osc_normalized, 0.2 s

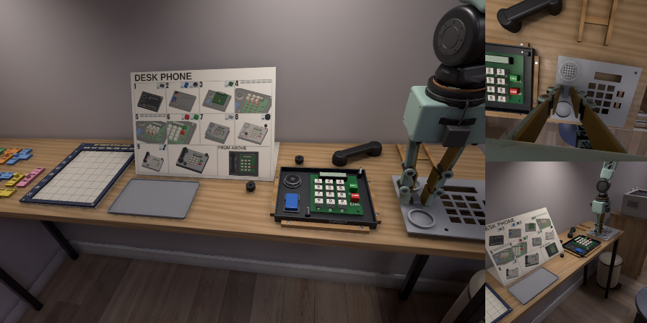R 227 -590 40, 0 0 -100, -100 3 0, 30. Camera 480 -83 520, 21 -77 -61, -98 -18 -11

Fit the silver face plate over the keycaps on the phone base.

[-0.001, 0.001, 0.002, 0.000, 0.000, 0.000, 1.00]
